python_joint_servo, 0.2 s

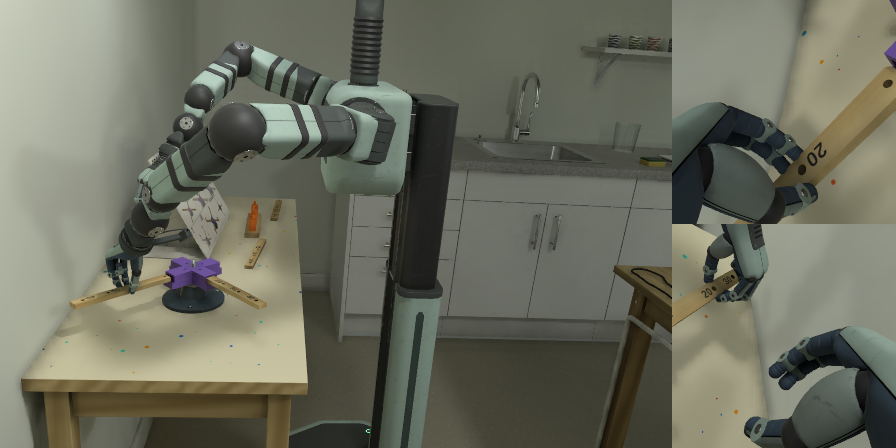R joints 112 21 60 105 35 9 -51, 505 1 194, 0 0 -100, 72 69 0, 34, tips 12 16 104, 20 62 105, 6 62 105, -9 33 55. L joints 102 43 44 97 14 3 -82, 533 181 83, 2 0 -100, -72 69 -1, 16, tips 13 -24 104, 20 -52 106, 5 -53 105, -8 -36 47. Torso joints 795. Base. Camera 245 1347 620, -11 -94 -31, -99 9 7
right.servo_j([1.951, 0.374, 1.052, 1.831, 0.618, 0.162, -0.896])
right.gripper.move(0.034)
right.move_thumb(0.012, 0.016, 0.104)
right.move_index(0.020, 0.062, 0.105)
right.move_middle(0.006, 0.062, 0.105)
right.move_ring(-0.009, 0.033, 0.055)
left.servo_j([1.774, 0.756, 0.764, 1.698, 0.240, 0.045, -1.424])
left.gripper.move(0.016)
left.move_thumb(0.013, -0.024, 0.104)
left.move_index(0.020, -0.052, 0.106)
left.move_middle(0.005, -0.053, 0.105)
left.move_ring(-0.008, -0.036, 0.047)
torso.move(0.795)
base.move(0.000, 0.000, 0.000)

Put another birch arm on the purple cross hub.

right.move_thumb(0.013, 0.015, 0.104)
left.servo_j([1.765, 0.752, 0.762, 1.697, 0.232, 0.051, -1.425])
left.gripper.move(0.002)
left.move_thumb(0.015, -0.047, 0.095)
left.move_index(0.018, -0.041, 0.102)
left.move_middle(0.004, -0.040, 0.099)
left.move_ring(-0.008, -0.035, 0.048)
